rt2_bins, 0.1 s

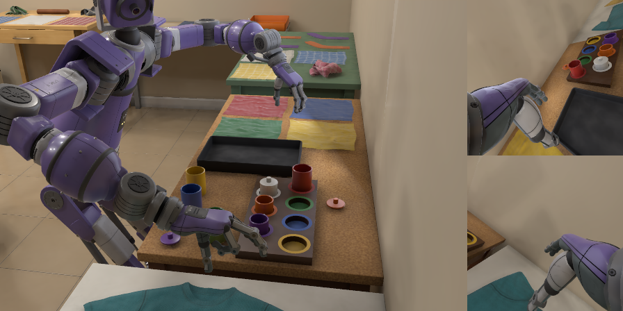R 475 -550 962, 45 -4 -89, 89 3 45, 96, tips 15 -12 123, 24 105 124, 6 106 125, -10 40 66. L 519 237 983, 0 0 -100, -82 58 0, 72, tips 15 -3 124, 24 -90 126, 6 -90 126, -10 -40 66. Base. Camera 614 -1281 1541, -16 88 -44, 99 17 -2

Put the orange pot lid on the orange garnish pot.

0 151 152 128 126 126 130 0 128 128 128 128 128 128 128 128 128 128 128 128 128 128 128 128 128 128 63 128 128 128 128 128 128 128 128 128 128 128 128 128 128 128
